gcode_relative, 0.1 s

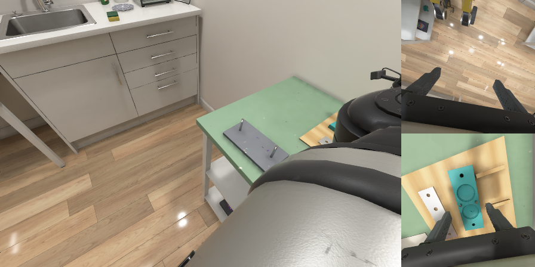R 31 -711 78, 1 0 -100, -23 -97 0, 72. L 352 197 362, 0 0 -100, 0 100 0, 110. Base. Head -42 49. Camera 98 -52 487, 49 -44 -75, -67 -74 0

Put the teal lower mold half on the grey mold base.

T1 G91 G1 X-0.1 Y0.0 Z-10.1 A0.0 B0.0 C-0.3 S72.0
